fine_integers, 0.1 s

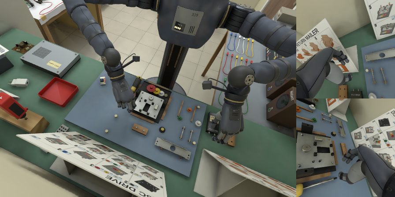R 522 -155 76, 4 3 -100, 69 72 5, 35, tips 15 22 124, 24 71 125, 6 72 125, -10 40 66, -21 39 60. L 579 210 164, 0 1 -100, -97 -25 0, 34, tips 15 -22 124, 24 -71 126, 6 -72 126, -10 -40 66, -21 -39 59. Camera 869 -32 708, -54 -6 -84, -26 96 10
52209,-15531,7562,11663,28856,633,3457,1534,2190,12419,2426,7133,12533,605,7161,12545,-985,3977,6558,-2144,3922,5988,57909,20958,16443,-24839,19168,59,3395,1538,-2247,12424,2366,-7133,12562,601,-7152,12581,-1006,-4043,6600,-2107,-3949,5919

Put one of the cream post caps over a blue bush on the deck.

55119,-18143,7046,15092,27210,694,3452,1524,2106,12475,2428,7126,12535,608,7154,12548,-987,3981,6510,-2119,3924,5992,57930,20988,16458,-24839,19166,54,3386,1553,-2255,12426,2363,-7139,12560,598,-7158,12578,-1008,-4041,6605,-2150,-3947,5861
